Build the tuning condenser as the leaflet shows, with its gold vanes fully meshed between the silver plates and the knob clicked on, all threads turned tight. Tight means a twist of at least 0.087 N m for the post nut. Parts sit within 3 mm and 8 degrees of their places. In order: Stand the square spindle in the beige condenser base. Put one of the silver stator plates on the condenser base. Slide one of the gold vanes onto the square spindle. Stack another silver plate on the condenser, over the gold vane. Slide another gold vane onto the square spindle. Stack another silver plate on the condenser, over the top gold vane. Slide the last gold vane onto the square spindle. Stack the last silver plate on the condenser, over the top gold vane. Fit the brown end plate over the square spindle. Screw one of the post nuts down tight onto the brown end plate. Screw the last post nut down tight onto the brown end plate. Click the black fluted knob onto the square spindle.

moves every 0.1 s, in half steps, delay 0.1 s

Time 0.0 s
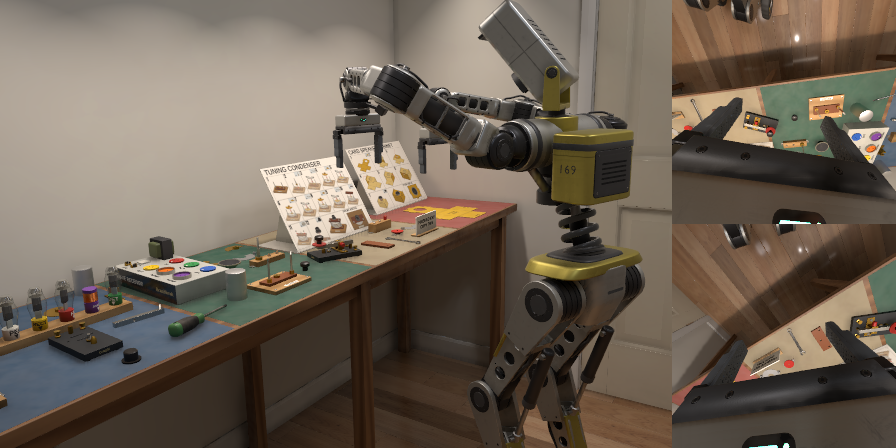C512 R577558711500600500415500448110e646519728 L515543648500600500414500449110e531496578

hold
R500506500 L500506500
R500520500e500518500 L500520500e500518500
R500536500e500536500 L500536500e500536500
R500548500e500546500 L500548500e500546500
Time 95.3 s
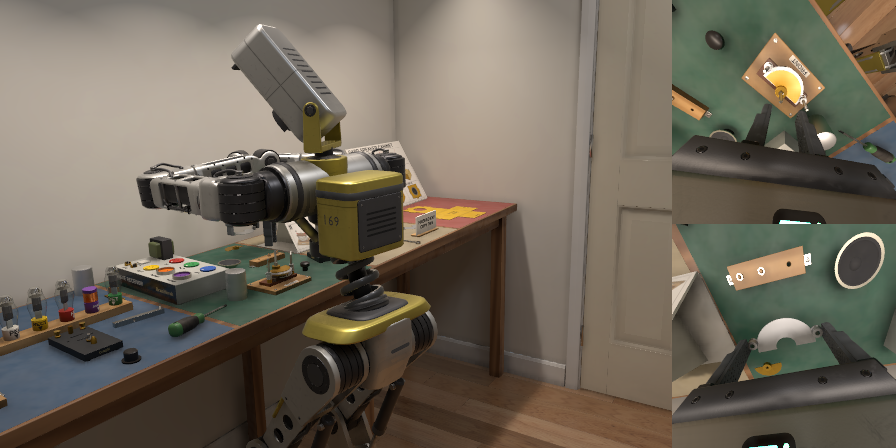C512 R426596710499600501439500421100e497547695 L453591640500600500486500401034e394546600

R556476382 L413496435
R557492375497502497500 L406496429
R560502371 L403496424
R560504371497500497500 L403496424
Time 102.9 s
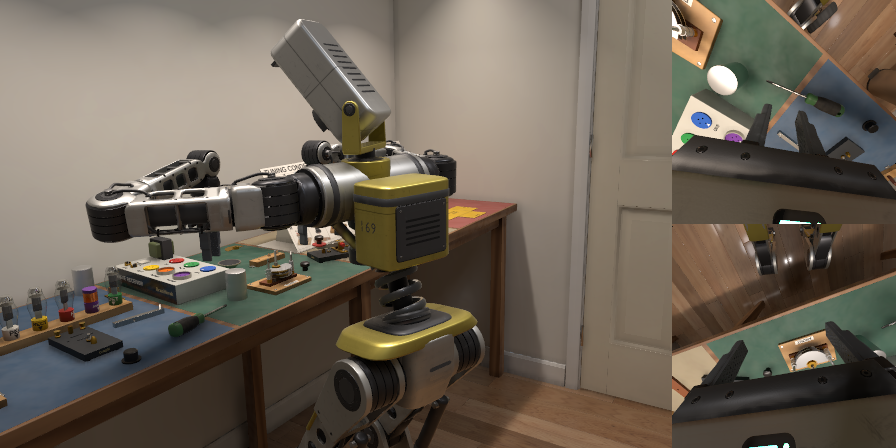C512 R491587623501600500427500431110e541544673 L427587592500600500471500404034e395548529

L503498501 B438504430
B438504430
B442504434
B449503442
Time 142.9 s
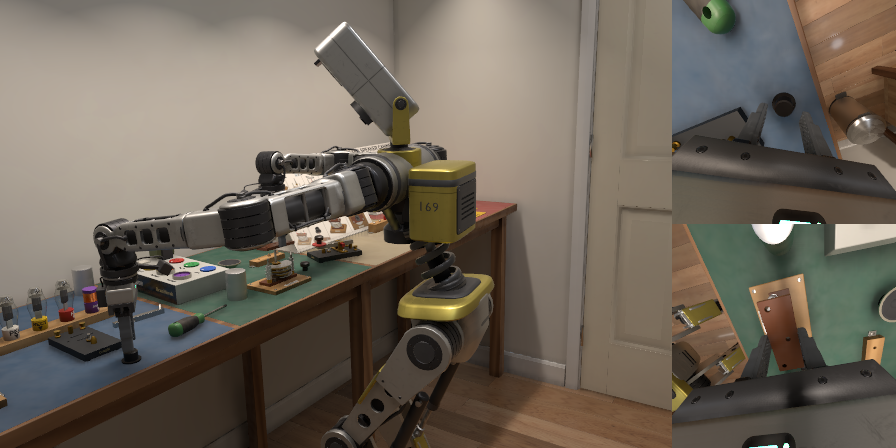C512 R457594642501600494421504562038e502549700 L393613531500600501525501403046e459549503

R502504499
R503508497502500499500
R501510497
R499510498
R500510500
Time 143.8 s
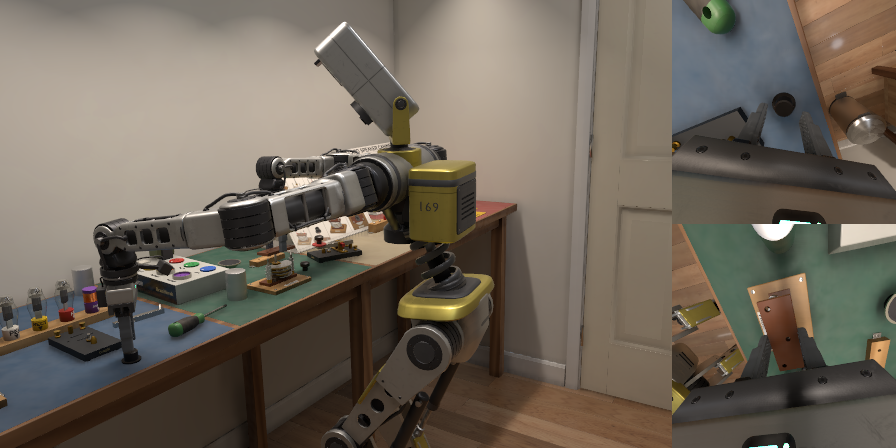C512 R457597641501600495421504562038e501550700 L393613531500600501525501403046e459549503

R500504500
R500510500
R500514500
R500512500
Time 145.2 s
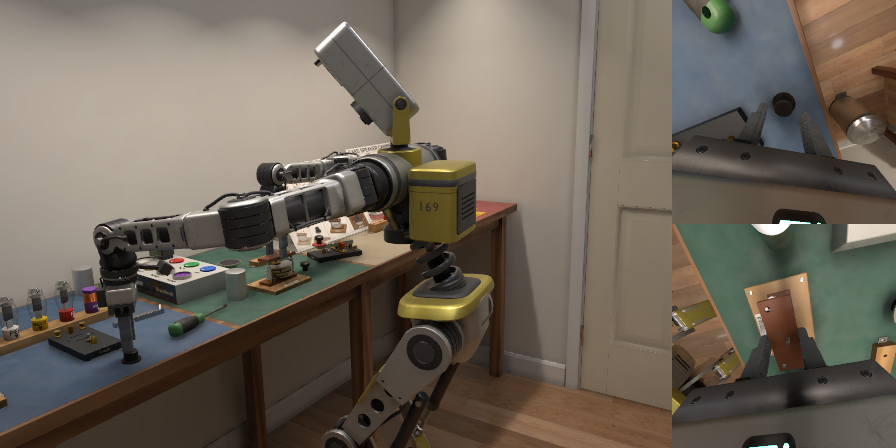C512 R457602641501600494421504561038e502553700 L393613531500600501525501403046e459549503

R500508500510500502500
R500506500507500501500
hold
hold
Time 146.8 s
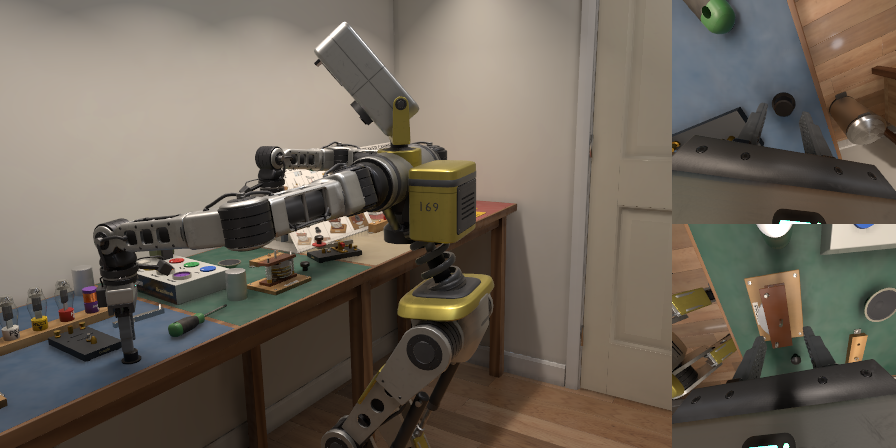C512 R456590646500600500414500551052e501546700 L393613531500600501525501403046e459549503

R483496587500436500500
R484500593499430498500
R483502596501428497500
R482500594502428499500
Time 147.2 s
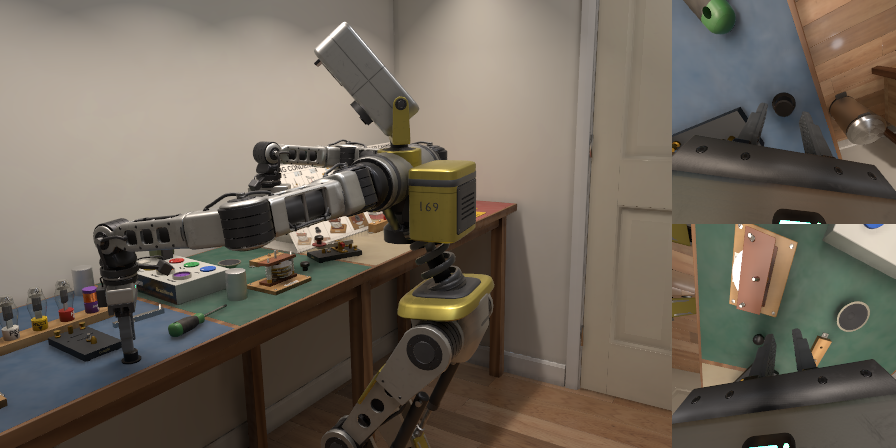C512 R453589665500600500400500507024e508545708 L393613531500600501525501403046e459549503

R482500594500428500500
R482500594500428500500
R482504594500428500500
R482522590500430500500
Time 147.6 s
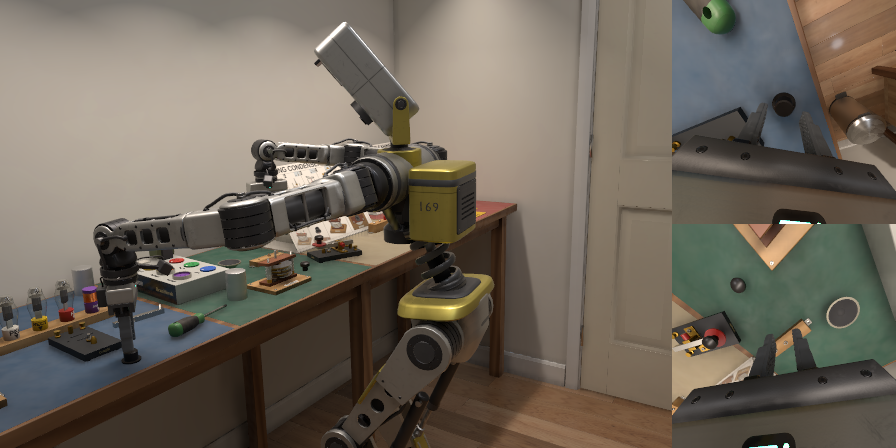C512 R448589685500600500411500455024e513545713 L393613531500600501525501403046e459549503

R483544583500436500500
R488572560500454500500
R493588536503472501500
R498576514503486501500
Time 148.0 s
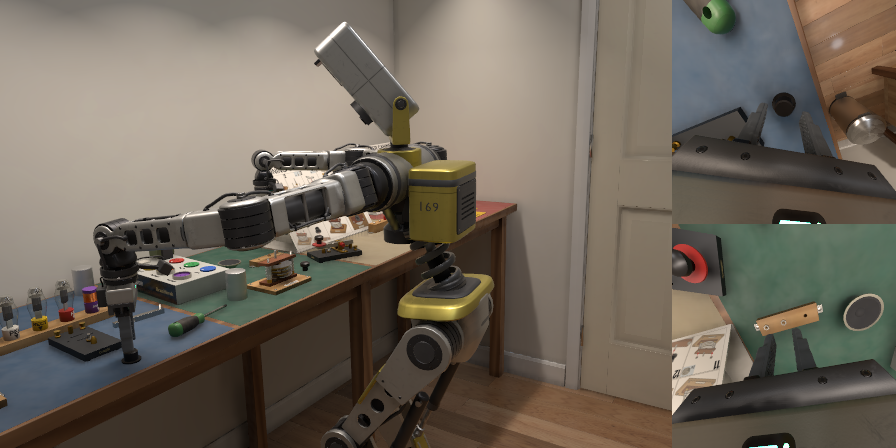C512 R445601700501600500435500424024e516549715 L393613531500600501525501403046e459549503

R500548504
R500522500
R500508500500500500500
R499500498
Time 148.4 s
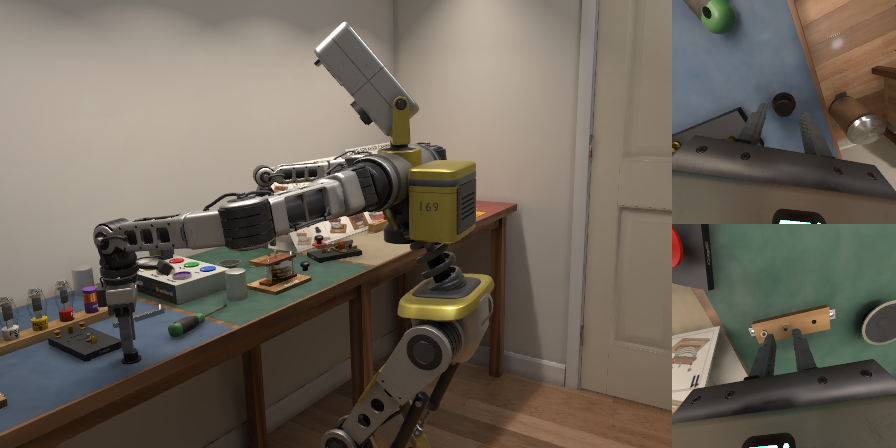C512 R445610702500600501438500422024e516554715 L393613531500600501525501403046e459549503

hold
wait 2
R499510498
R498522496498498501500
R498528496
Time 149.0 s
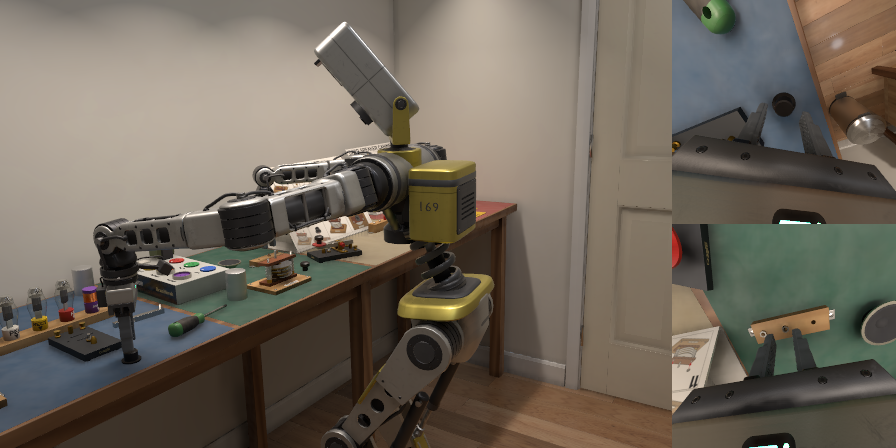C512 R445611701500600500438500422024e516554715 L393613531500600501525501403046e459549503

R499526498
R500518500
R500510500
R500504500
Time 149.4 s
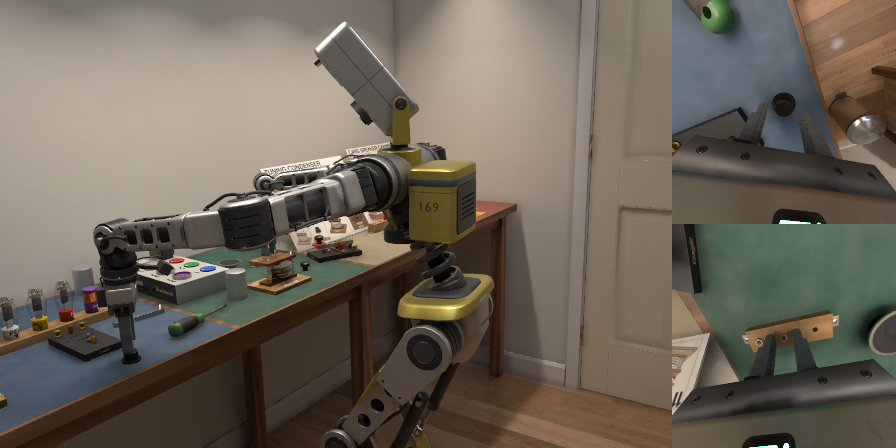C512 R445616701500600500439500421024e516557714 L393613531500600501525501403046e459549503

hold
R500500500500500500476
hold
hold
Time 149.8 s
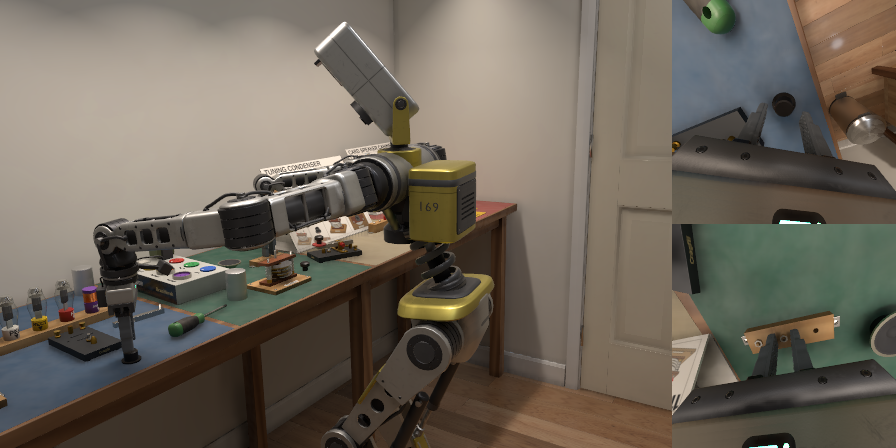C512 R445616701500600500439500421009e516557714 L393613531500600501525501403046e459549503

hold
R500496500
R500480500
R500462500
R500454500
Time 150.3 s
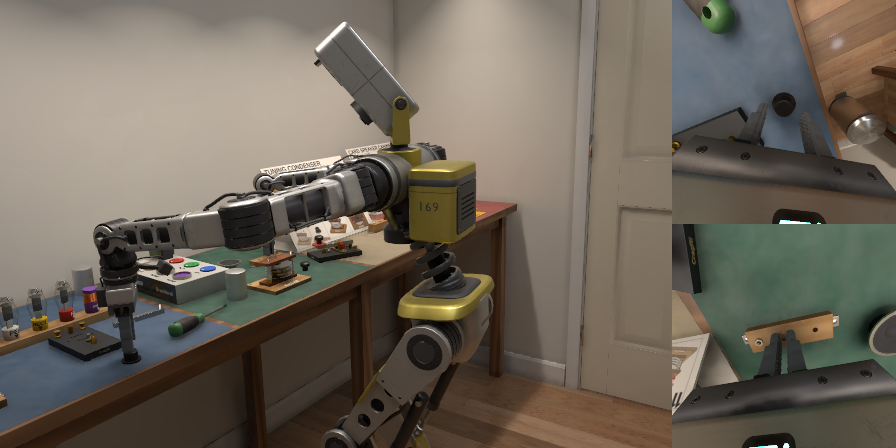C512 R445615701500600500439500421009e516556714 L393613531500600501525501403046e459549503

R500456500
R500474500
hold
R500500500
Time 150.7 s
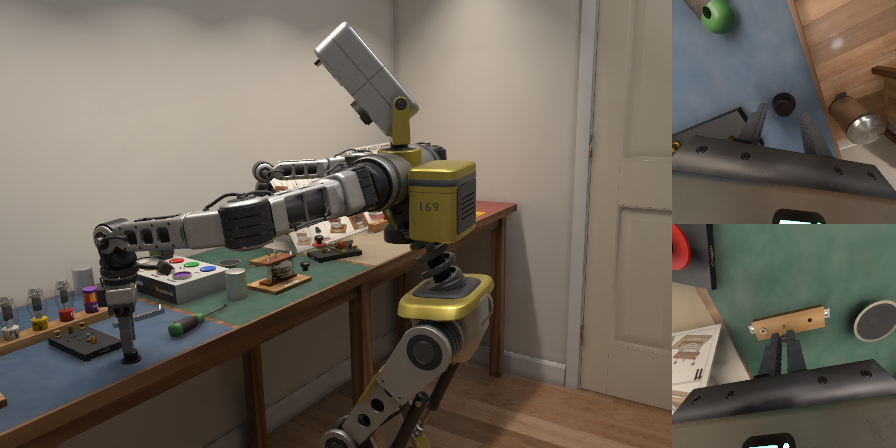C512 R445606701500600500439500421009e516552715 L393613531500600501525501403046e459549503

hold
R500498500
R500484500
R503466497500498500500
R506440484500488500500
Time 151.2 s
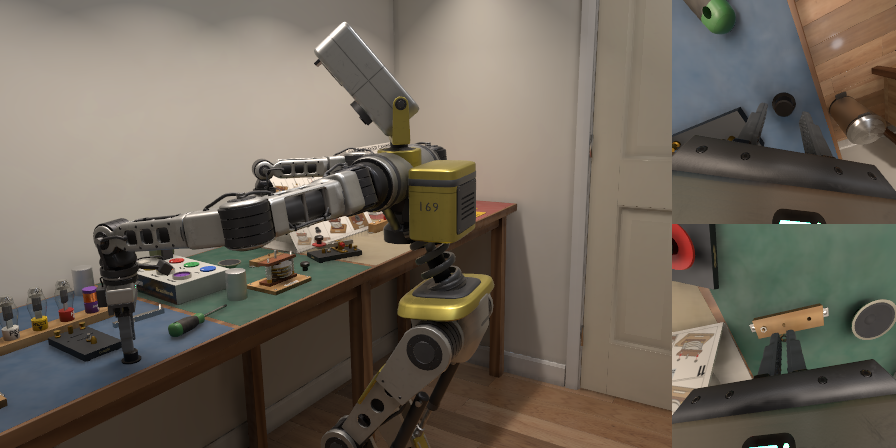C512 R445604701500600500439500421009e516552715 L393613531500600501525501403046e459549503

R512422468500476500500
R522432443502458499500
R531456424501442497500
R533480414499434498500
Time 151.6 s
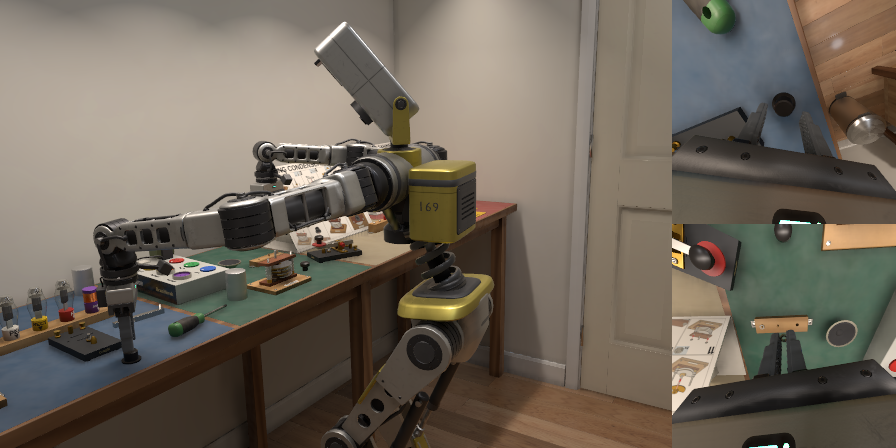C512 R449590692500600501459501409009e516545715 L393613531500600501525501403046e459549503

R534494412497432499500
R536500411500430500500
R535502409500430500500
R535502409499432498500
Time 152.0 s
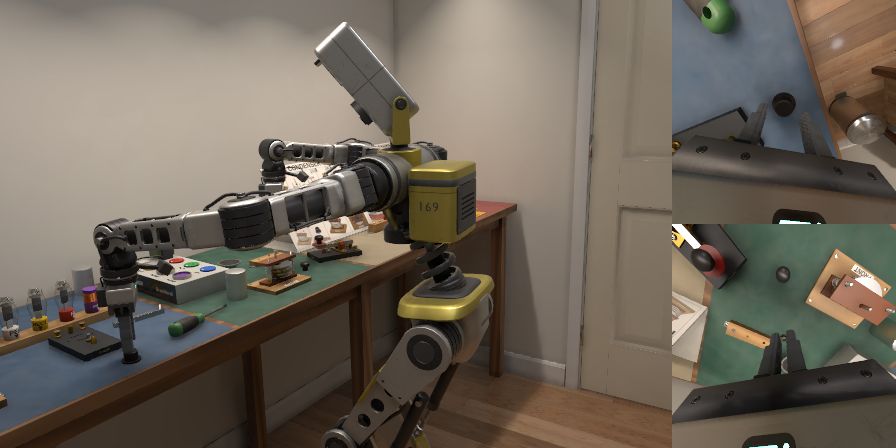C512 R456588673499600501509501400009e515545714 L393613531500600501525501403046e459549503

R534500412499434498500
R531500420499438498500
R527506430499446498500
R520524449498462501500
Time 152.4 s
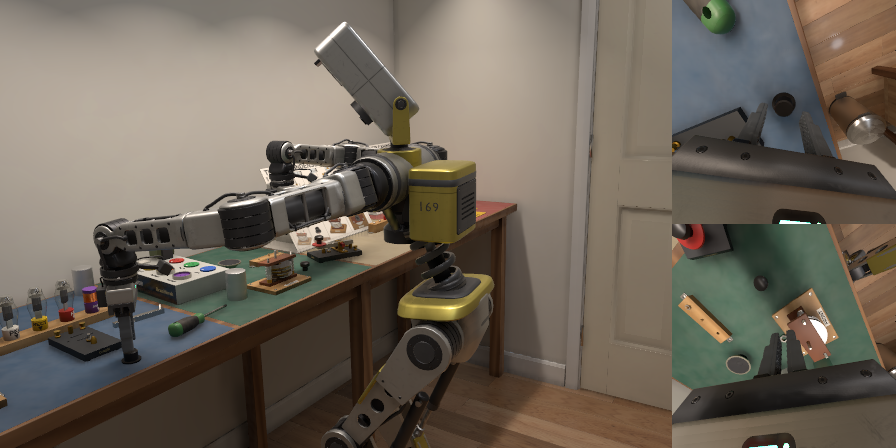C512 R463589655500600500554500416009e510545710 L393613531500600501525501403046e459549503

R513542470498478501500
R505540487500490500500
R500530496500496500500
R500514500
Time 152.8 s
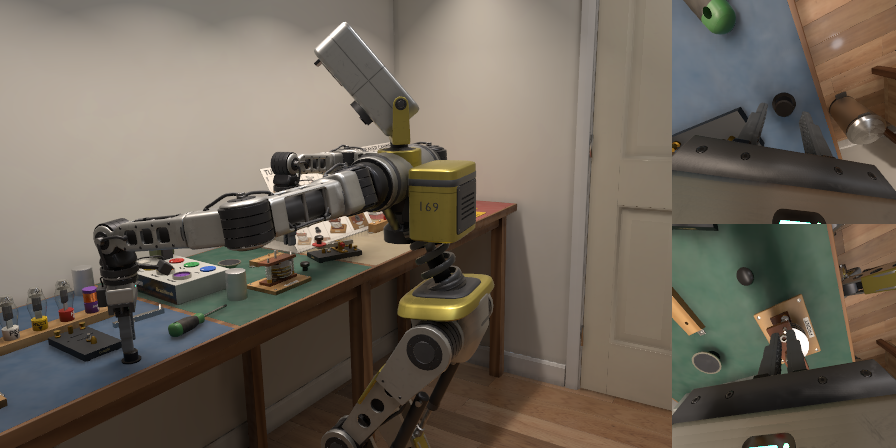C512 R466596649500600500567500425009e507549707 L393613531500600501525501403046e459549503

hold
R500500500
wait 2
R499506498
R501512497
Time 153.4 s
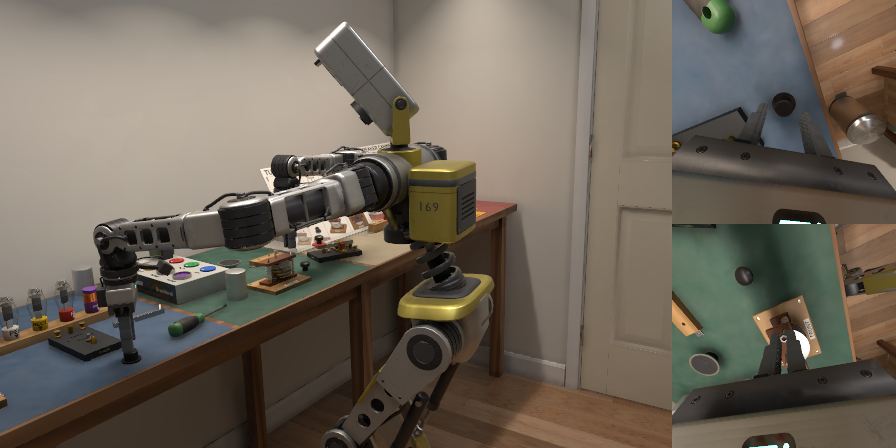C512 R466597649500600500567500425009e507550707 L393613531500600501525501403046e459549503

R501514497
R500510500
R500506500
hold
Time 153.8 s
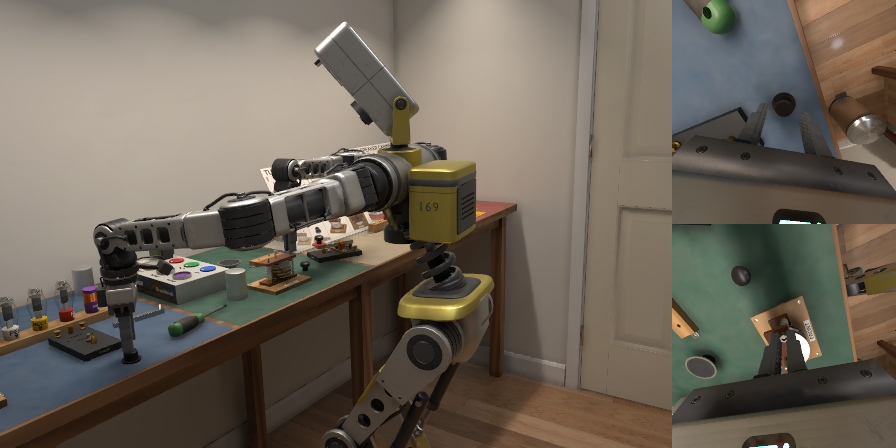C512 R466600649500600500567500425009e507551707 L393613531500600501525501403046e459549503

hold
R500504500500490500500
R500506500500480500500
R500508500500484500500
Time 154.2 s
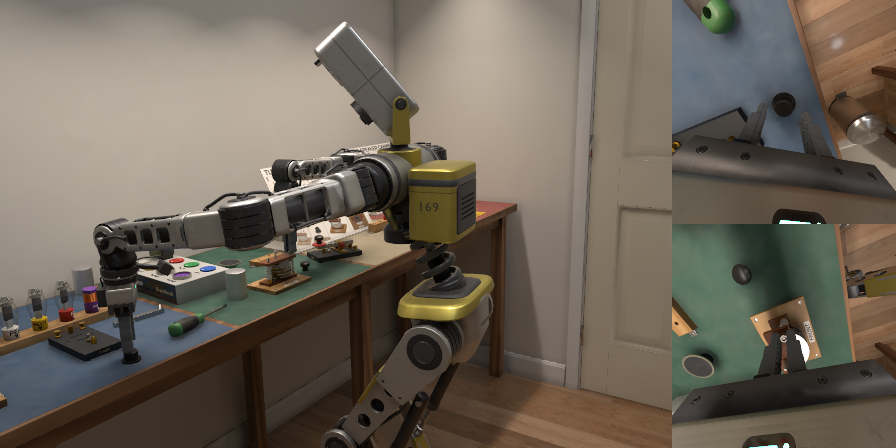C512 R466601649500600500570500429009e507551707 L393613531500600501525501403046e459549503

R500506500500500500500
R500504500500546500500
R500504500500590500500
R499504498500610500500
